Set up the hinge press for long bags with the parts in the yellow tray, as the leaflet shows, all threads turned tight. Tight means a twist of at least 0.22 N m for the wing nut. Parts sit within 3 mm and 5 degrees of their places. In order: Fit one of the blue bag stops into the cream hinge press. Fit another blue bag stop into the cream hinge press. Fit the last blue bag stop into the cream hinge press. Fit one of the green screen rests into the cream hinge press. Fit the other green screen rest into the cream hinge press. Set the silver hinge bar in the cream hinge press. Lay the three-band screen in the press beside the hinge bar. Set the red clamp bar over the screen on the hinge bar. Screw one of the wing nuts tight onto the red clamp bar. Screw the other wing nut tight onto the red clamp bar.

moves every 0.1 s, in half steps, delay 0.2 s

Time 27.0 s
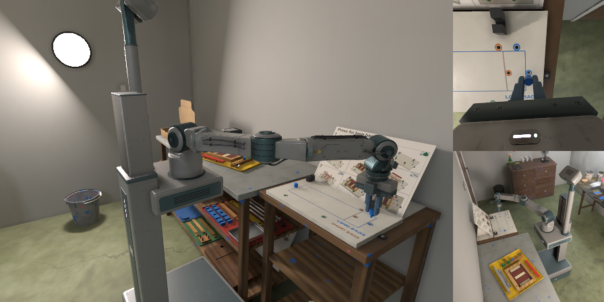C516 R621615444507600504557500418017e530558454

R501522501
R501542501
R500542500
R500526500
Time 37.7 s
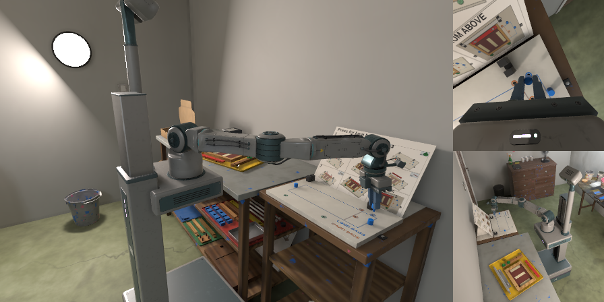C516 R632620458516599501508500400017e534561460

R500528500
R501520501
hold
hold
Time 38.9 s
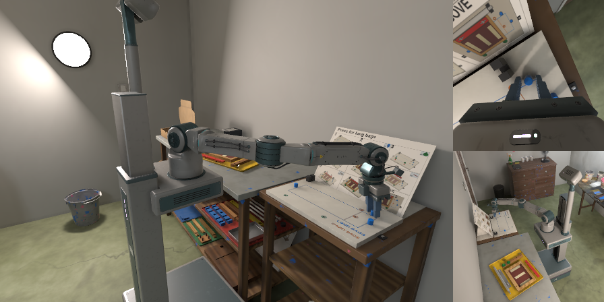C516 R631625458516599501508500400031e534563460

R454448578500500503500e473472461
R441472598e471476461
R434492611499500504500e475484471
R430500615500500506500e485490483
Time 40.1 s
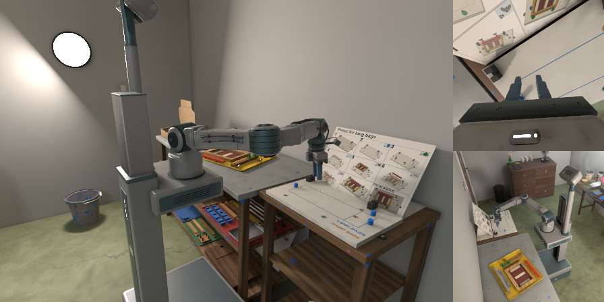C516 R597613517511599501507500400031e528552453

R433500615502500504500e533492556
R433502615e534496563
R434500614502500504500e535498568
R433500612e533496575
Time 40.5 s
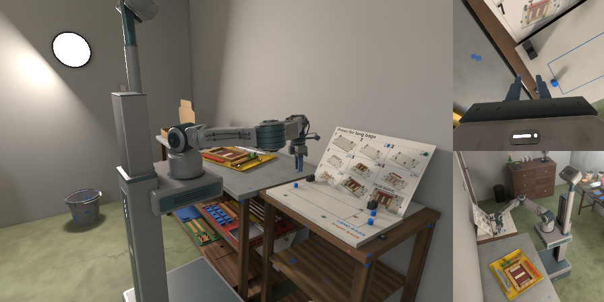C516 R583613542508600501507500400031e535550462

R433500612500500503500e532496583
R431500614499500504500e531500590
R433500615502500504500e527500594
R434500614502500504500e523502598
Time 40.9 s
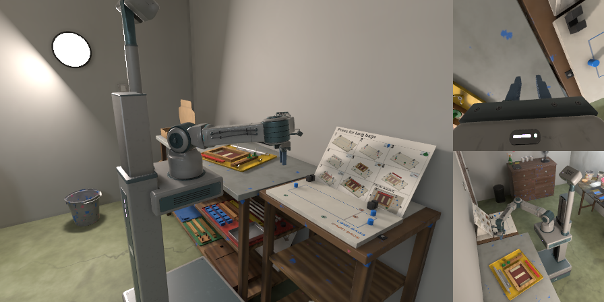C516 R569613565506600500507500400031e541549478

R433500612e517502604
R434500614500500503500e512502607
R433500615502500504500e505502612
R434498614502500504500e498502613
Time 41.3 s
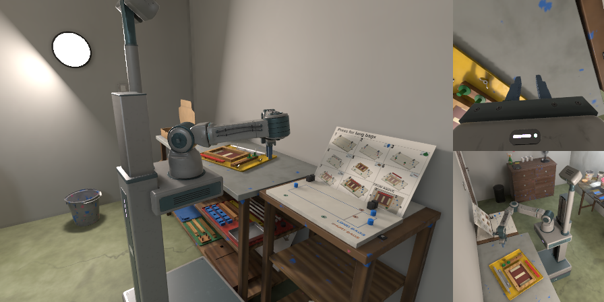C516 R555613589504600500507500400031e547549499

R433500612e491504615
R434502611500500503500e484508617
R442506597502500504500e482510598
R458510571e484510570
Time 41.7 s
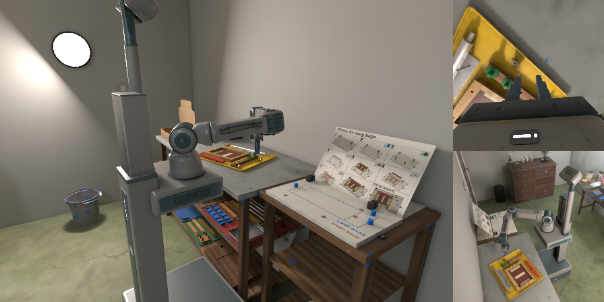C516 R541613613501600500507500400031e546550522

R476508540e490506537
hold
R499500504
hold
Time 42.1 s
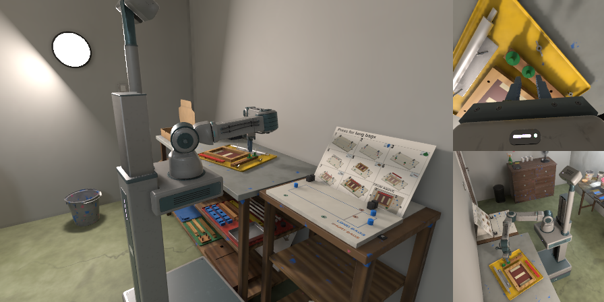C516 R533615627500600500507500400031e543551539

hold
R501518496
R503536494
R503544497
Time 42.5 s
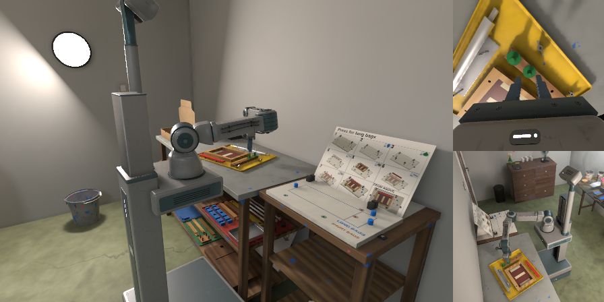C516 R533615627500600501507501400031e543551539

R500538500e502524504
R499524499e501520501
R500514500500498500470
hold
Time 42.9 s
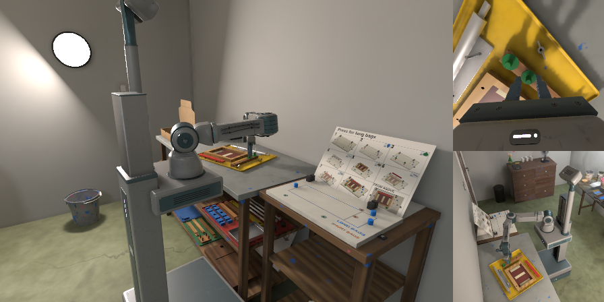C516 R533623626500600500507500400031e543555539

R500502500500500500500
hold
R501496499
R500478500
R500456494
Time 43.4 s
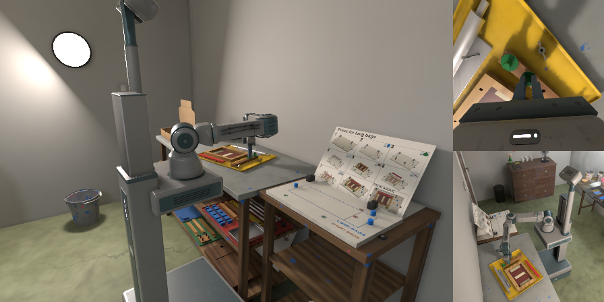C516 R533624626500600500508500400012e543557539

R505434469e506464467
R514426439e512462437
R523446406e516468410
R525474386e515482391
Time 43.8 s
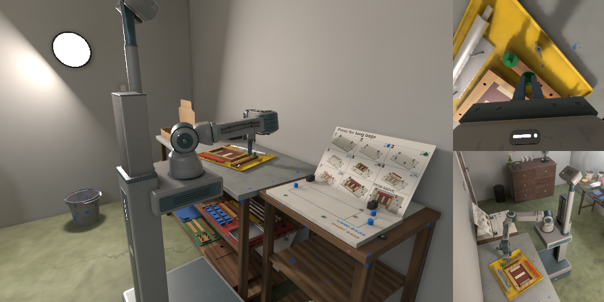C516 R533616624500600500508500400012e544552536

R526492379e511492381
R526498376e504498380
R526502376497500500500e495496380
R526502376e487498380
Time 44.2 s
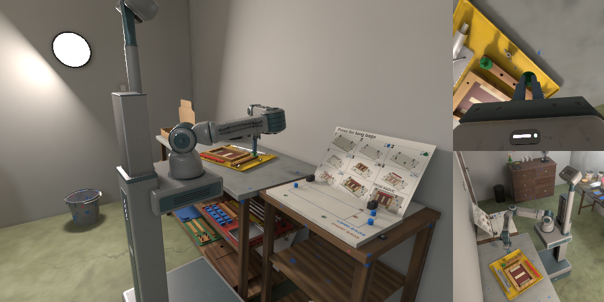C516 R538608602500600501507501400012e547547514

R527500378e478500378
R527500378e471506379
R526500376e463506382
R526500376e453500384
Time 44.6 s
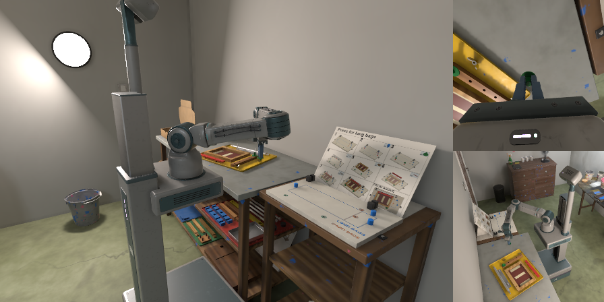C516 R544609576500600500507500400012e544547488

R527500378e446502391
R527500378e440506397
R527500378e435506403
R527500378e431506410
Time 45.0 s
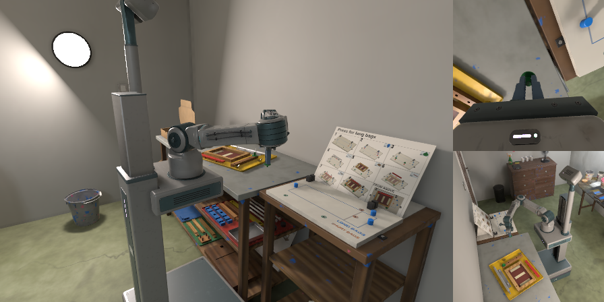C516 R549609550500600501508501400012e534548463

R526500379e430508420
R526502379e427510426
R526508379e429512436
R525516389e435518444
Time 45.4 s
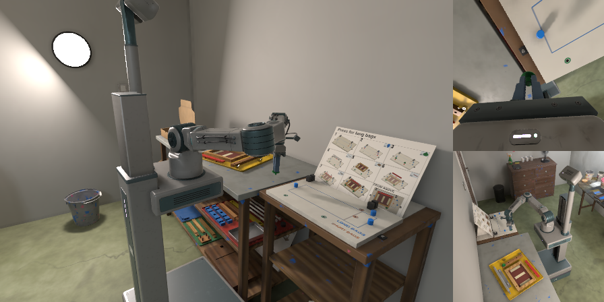C516 R555609524500600501508501400012e520550443

R517524420e455520463
R510532454
R504522481497500500500
R501508496
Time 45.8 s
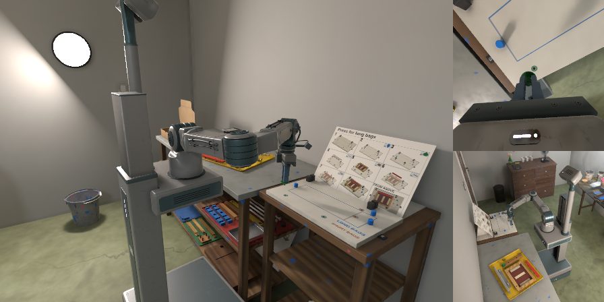C516 R560612502500600501507501400012e506553432

hold
hold
R503520500
R504538498
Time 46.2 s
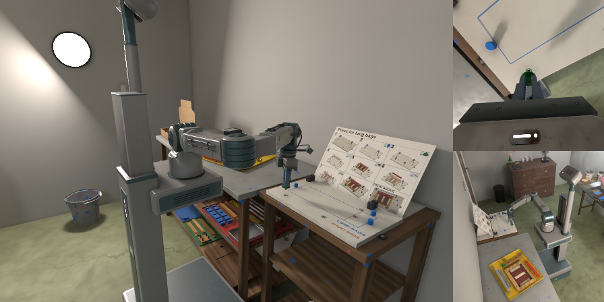C516 R560615500500600500508500400012e506554431

R503538500e500526497
R500526500
R500524500
R500526500
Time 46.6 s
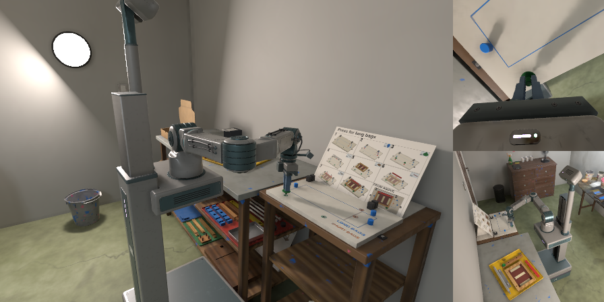C516 R561620499500600500507500400012e506557431

R500520500
hold
hold
R501504501500500500514
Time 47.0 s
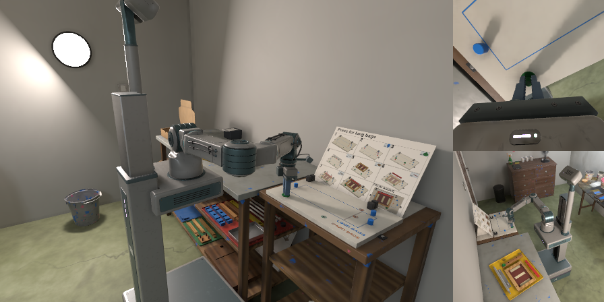C516 R561625499500600500507500400012e506560431

hold
hold
hold
R499488499
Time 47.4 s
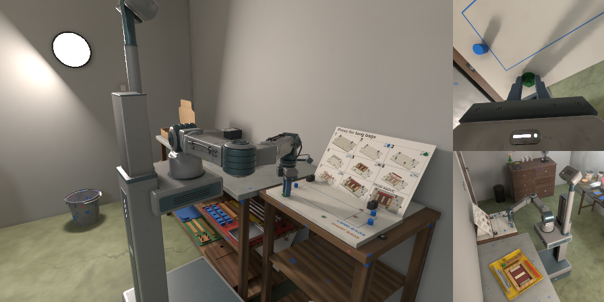C516 R561625499500600500507500400026e506560431

R499466499e499484501
R495448520500500500503e510474510
R492442555e530470523
R489454591e555472544
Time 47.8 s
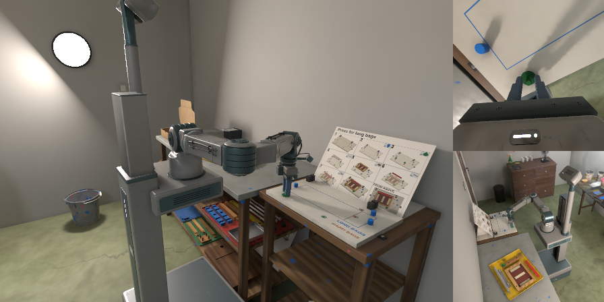C516 R561622499500600500507500400026e506558431

R485476615e573482563
R483492626e579488574
R481498631e579494583
R481500631e576496591
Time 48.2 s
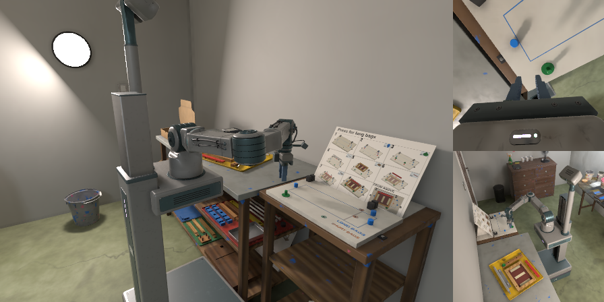C516 R559613516500600500507500400029e516553439

R483500629e572496601
R483500629e565498603
R483500629e558500607
R483500629e552500617
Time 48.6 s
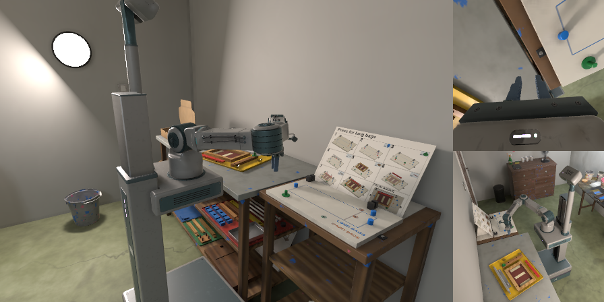C516 R555613543500600499507500400029e532551459

R483500629e543500620
R483500629e533498622
R483498629503500500500e525502622
R481498631e516504623
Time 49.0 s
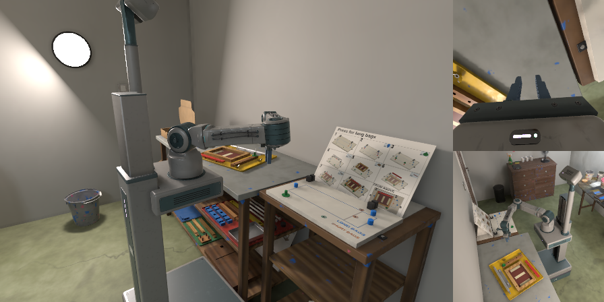C516 R551613570499600499507499400029e544551483

R481498631e508504626
R481500628e498502627
R481500628e490504625
R481500628e481506622
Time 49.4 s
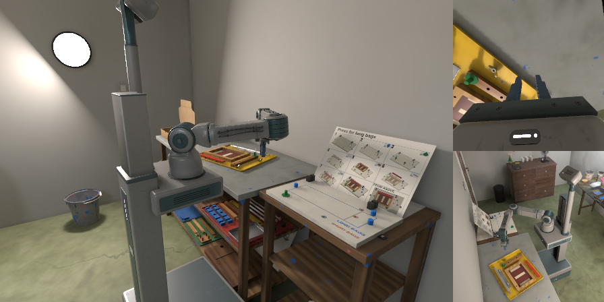C516 R547613598499600500507500400029e547552510

R484502628e471508627
R486506611e468508607
R488510580e474514577
R494510544e484512543
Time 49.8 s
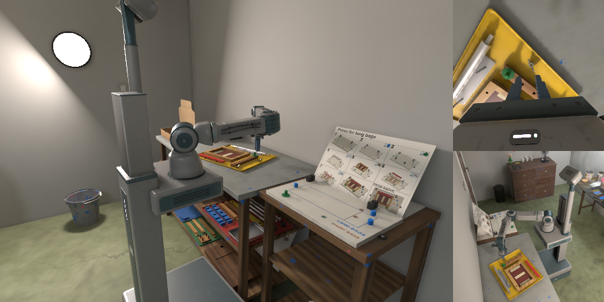C516 R544613625499600499507500400029e544553537

R500506517e493502516
Re499496501
hold
hold
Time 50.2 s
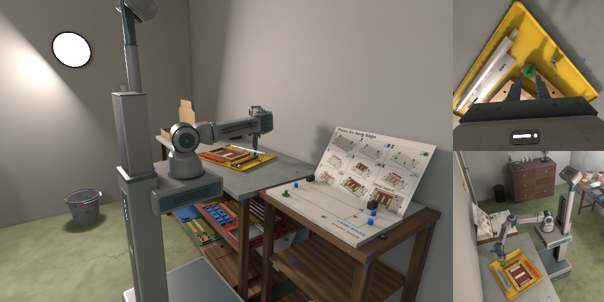C516 R542615636499600500507500400029e540554548

R501518496
R500536494
R500542494
R500536497e503524497
